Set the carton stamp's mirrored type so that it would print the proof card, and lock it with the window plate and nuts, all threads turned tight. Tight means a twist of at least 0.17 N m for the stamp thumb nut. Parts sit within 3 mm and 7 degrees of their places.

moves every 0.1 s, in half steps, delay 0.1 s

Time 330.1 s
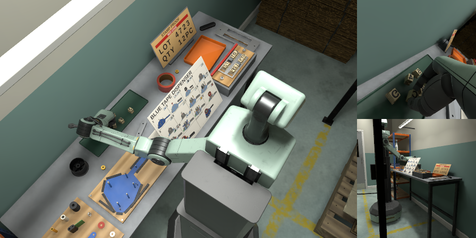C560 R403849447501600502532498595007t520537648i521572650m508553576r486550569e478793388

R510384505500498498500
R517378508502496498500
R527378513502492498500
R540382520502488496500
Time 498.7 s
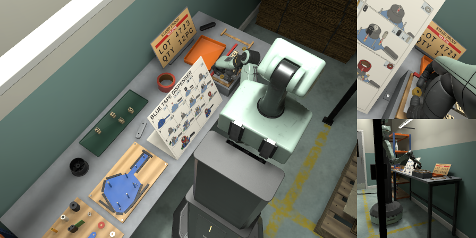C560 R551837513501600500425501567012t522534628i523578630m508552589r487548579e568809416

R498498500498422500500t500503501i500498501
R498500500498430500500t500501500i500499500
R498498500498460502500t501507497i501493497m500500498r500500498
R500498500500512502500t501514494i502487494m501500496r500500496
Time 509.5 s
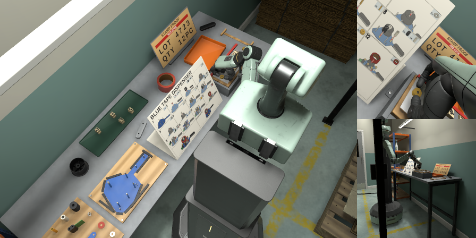C560 R551837513501600501412501548011t521535628i524577630m508553582r487548573e569806422

R498498500498440500500t501504499i500497499m500500504r500500503
R498498500500486500500t501511496i501490496m500500497r500501497
R500500500500536500500t502516492i503485493r500500496
R500500496500566500500t502513494i502490495m500500496r500500496
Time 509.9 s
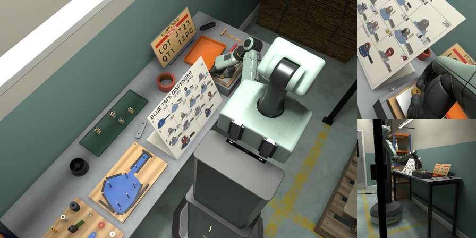C560 R551837514500600500401500512006t522538628i524574629m508552588r487549578e571799432

R502500496500578500500t501511495i501491496m500500496r500500497
R500500496500582502500t501510496i501492497m500500496r500500497
R500500496500582500500t501508496i501493497m500500496r500501497
R500502496500580500500t501506497i501495498m500500496r500501497
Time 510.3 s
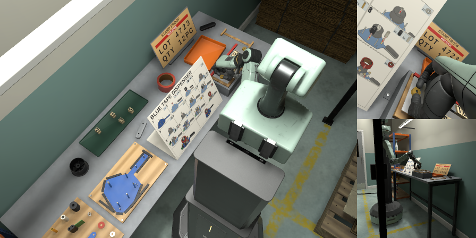C560 R552837513500600500426500568005t522539628i524574629m508552581r487549572e568808418

R500502498500576500500t501504498i501496498
R498500498500566500500t500502499i500498499m500500501r500499500
R498500498502552498500t500500501i499500500m500500503r500499502
R498500498502530498500t500499500i500501500
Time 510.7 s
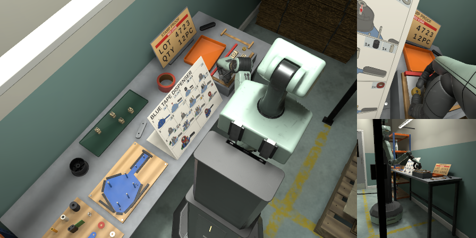C560 R552837513500600500470500596005t521539628i524574629m508552580r487549571e564812407

R500500500500512500500
R500502500t501499500i500501500
Rt501498500i500502500
Rt501498500i500503500
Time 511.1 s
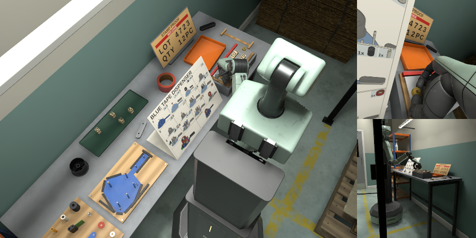C560 R552837513500600500479500598008t521537628i524576630m508552581r487549572e563813405

Rt500498500
R500500500500490500500i499500500m500500502r500500502
R500500502500472500500t500499500i499500500m500500505r500500504
R500500502500452500500i500500501m500500506r500500505
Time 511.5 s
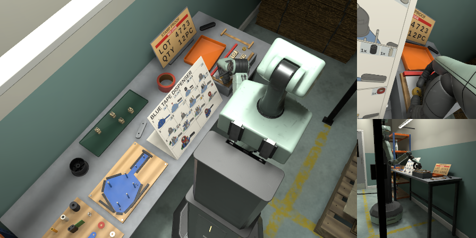C560 R552837513500600500476500597011t522535628i524578629m508552582r487549573e563813405

R500500502500438500500m500500505r500500505
R500500502500428500500
R498498502500424500500m500500502
R498498502500422502500
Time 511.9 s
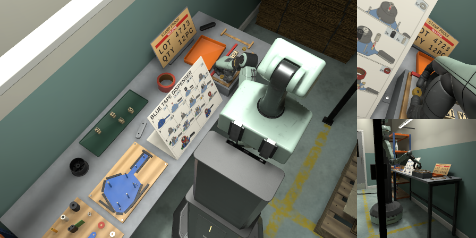C560 R551837513501600500436500577011t522535628i524578630m508552588r487549579e566810413

R498500502498418502500
R500498502498420500500t500503500i500497500
R498498502500430500500t501502499i500498499
R498498500500462502500t501507498i501493497m500500497r500500498
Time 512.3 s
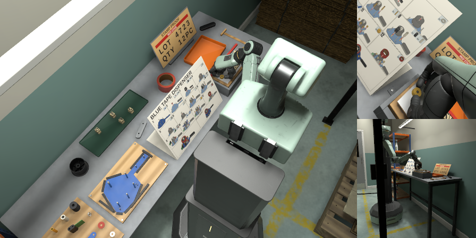C560 R551837513501600501402500520009t522536628i524577630m508552589r487549579e570802428

R500498500498512502500t501513495i502488495m500500496r500500496
R502498500498552500500t501515494i502488494m500500496
R500500498500574500500t501510496i501493497m500500496r500500497
R500500498500582500500m500500496r500500497
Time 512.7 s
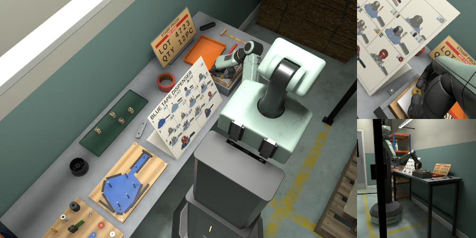C560 R551837513500600500406500535005t522538628i524573629m508552585r487549575e570802428

R500500498500582500500i501493497m500500496r500500497
R500500498500578500500t502507497i501495498m500500496r500501497
R500500498500576500500t501505498i500497499m500500496r500501497
R500500498500570498500t500503499i500498500m500500499r500500499
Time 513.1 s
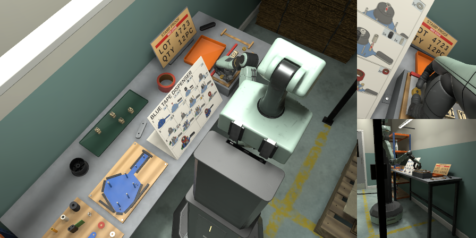C560 R552837513500600499438500578005t522539628i524573629m508552580r487549572e567810413

R500500498502560498500t500501500i500499500m500500502r500499502
R500500500502532498500t500499500i500500499m500500503
R500502500500490500500i500501499
R500502502500458500500t501499500
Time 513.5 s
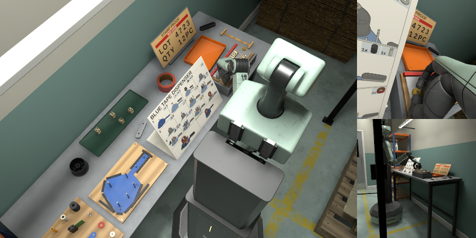C560 R552837513500600500474500597006t521538629i524574630m508552581r487549572e563813406

R500502502500438500500t501498500i500501500
R498500502500428500500t500497500i500502500
R500500502500424500500i500503500
R500500502500420500500t499498500i499502500
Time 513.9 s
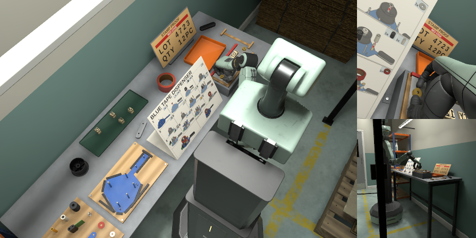C560 R551837513500600500431500573010t522535628i524576629m508552581r487549573e566810413

R498498502498418500500t500499500m500500503r500500502
R498498502498420502500t500503500i500498501m500500508r500500507
R498498500498430502500t501502500i500500501
R500498500498462500500t501508497i501494498m500500502r500500502
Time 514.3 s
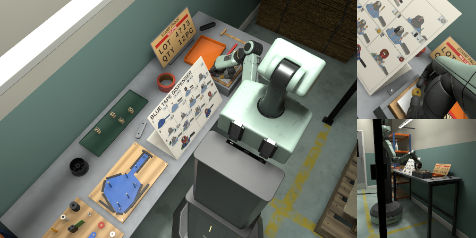C560 R551837513500600500402500520010t522535629i523577630m508552587r487548578e570802428

R500498500500512500500t501514494i502488494m500500496r500500496
R500500500500552500500t502517493i503486493r500500496
R500500498500572500500t502512495i502491496m500500496r500500497
R500500498500580500500t502512495m500500496r500500497
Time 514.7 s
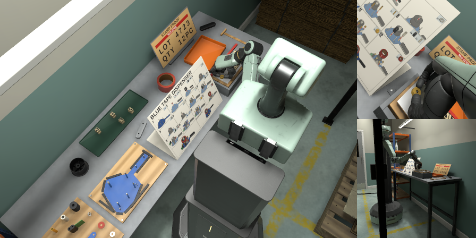C560 R551837513500600500406500535005t522538628i525574629m508552584r487549575e570802428

R500500498500582500500t502511495i501491496m500500496r500500497
R500500498500580500500t502509496i500492497m500500496r500501497
R500500498500578500500t502508497i500494498m500500496r500501497
R500500498502570500500t501504498i501496498m500500499r500500499
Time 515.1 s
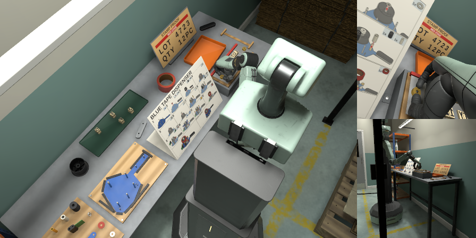C560 R552837513500600499437500578005t521539628i524574629m508552580r487549572e567810413

R498502498502560500500t500501500i501500500m500500502r500499502
R498502500500534498500t500499500m500500503
R498500500500492498500i500501500
R500500502500458500500t501499500
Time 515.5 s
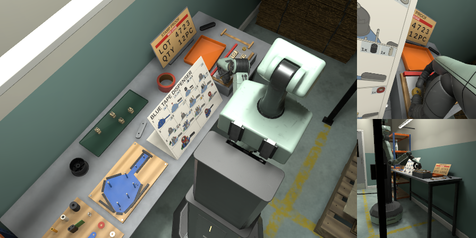C560 R552837513500600500473500596007t521537628i525575630m508552580r487549573e563813406

R500502502500438500500t500499500i499502500
R500502502500428500500t500498500
R500500504500424500500i500501500
R498498504500420500500
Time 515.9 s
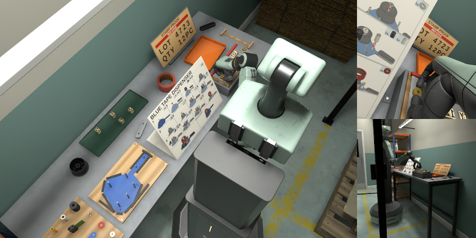C560 R551837513501600500431500572010t521536628i524577630m508552581r487549573e566810413

R498498502498418502500i500501500m500500504r500500503
R498498500498422502500t501500500i500498501m500500509r500500507
R498498500500430500500t501503499i500498500m500500507r500500505
R498498500500460500500t501509497i501492497m500501501r500501500
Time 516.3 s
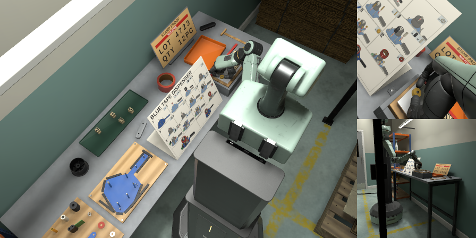C560 R551837513500600501402500521010t522535628i524576630m508552587r487548578e570802428

R500498500498512502500t502516494i502487494m500500496r500500496
R502500500498552500500t502513495i502490495
R502500498500574500500t501509497i501494497m500500496r500500497
R500500498500582500500t500507497i501494497m500500496r500500497
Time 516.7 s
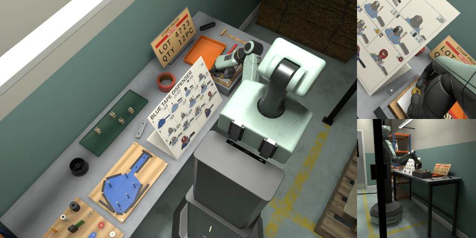C560 R551837513500600500404500528005t523539628i524573629m508552585r487549575e570802428

R500502498500582500500t500506497i500495497m500500496r500501497
R500502498500580500500t500504498i500496498m500500496r500501497
R500500498500576500500t500503499i500497499m500500496r500501497
R500500498502570498500t500502499i500498499m500500499r500500499
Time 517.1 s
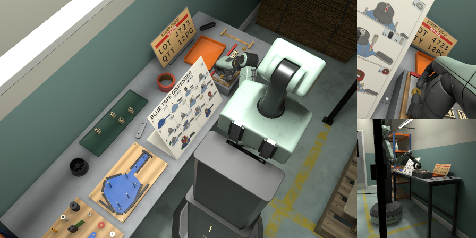C560 R552837513500600499438500578005t522539628i524574629m508552580r487549571e567810413

R500502498502558498500t501500500i500499500m500500502r500499502
R500500498500542500500i500501500m500500503
R500500500500520500500t501499500
Rt500499500i500501500
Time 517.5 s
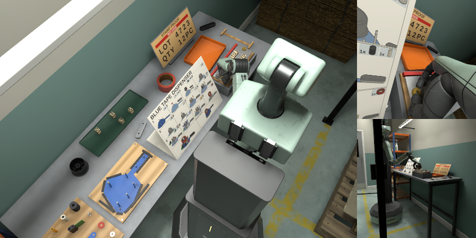C560 R552837513499600500479500598006t522538628i524575630m508552580r487549572e563813405

Rt500498500i500501500
Rt500498500i500502500
Rt500498500
Rm500500502r500500502
R500500500500482500500i499501500m500500505r500500504
R500500500500460500500t500499501i499501501m500500506r500500505
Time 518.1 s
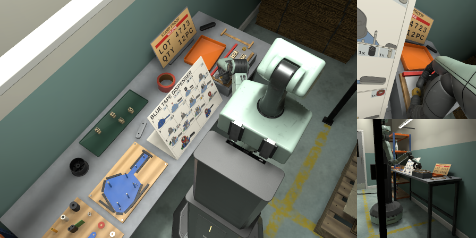C560 R552837513500600500479500598010t522535628i524577630m508552581r487549573e563813405

R500500502500444500500m500500505r500500504
R500500504500434500500m500500504r500500503
R500500502500426500500i500501500
R498500502500420500500r500500501
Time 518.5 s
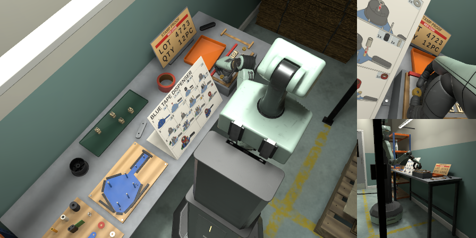C560 R551837513500600500448500586012t522534629i523578631m508552588r487549578e566811411

R498498502498418502500
R500498502498418502500t500501500i500498500r500500501
R500498500500426500500t500502500i500498500
R498498500498442500500t501505498i501496498m500500499r500500499
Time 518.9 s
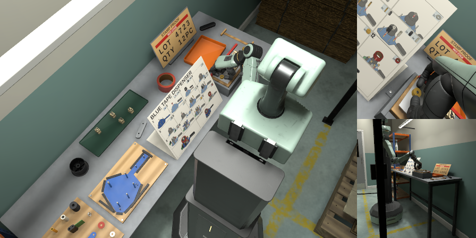C560 R551837513500600501406500533012t522534629i523578631m508552589r487549579e570803426

R498498500498486502500t500501500i500499500m500501500r500499500
R500498500500534500500t500501500i500498500r500499500
R502500498500566500500t500507497i501493497m500500498r500500498
R502500498500580500500t501514494i502487494m500500496r500500496
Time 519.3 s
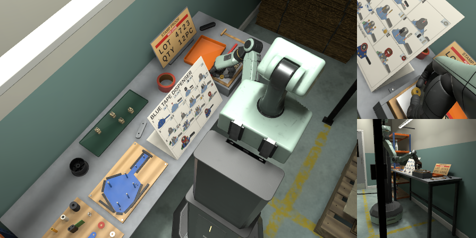C560 R551837514500600500402500521009t522536628i524576630m508553589r487548580e570801429

R500500498500582500500t502512495
R500500498500580500500t501508497i501492497m500500496r500500496
R500500498500578500500t501507498i501494498m500500496
R500502498502574500500t501505498i501495498
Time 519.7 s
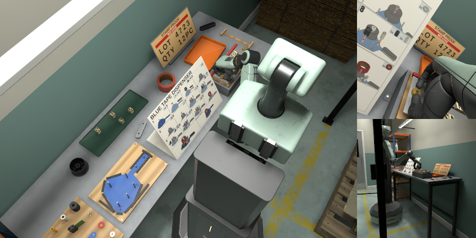C560 R552837513500600499432500573005t522539628i524573630m508553585r487548575e567809415

R500502498502564500500t500502499i500498499m500500501r500500501
R500502498500550498500t500499500i500500499m500500503r500500502
R500502500500514498500i500501500
R500500500500474500500t501499500i500501500
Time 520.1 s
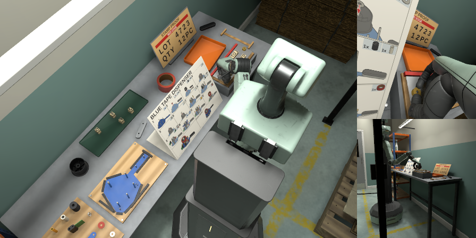C560 R552837513500600500474500596006t521538628i524574630m508553584r487548575e563813406

R500500500500446500500t501498500i500501500
R500502502500432500500t501497501i500502500
R498500502500424500500t500498500
R498498502500422500500t500501500
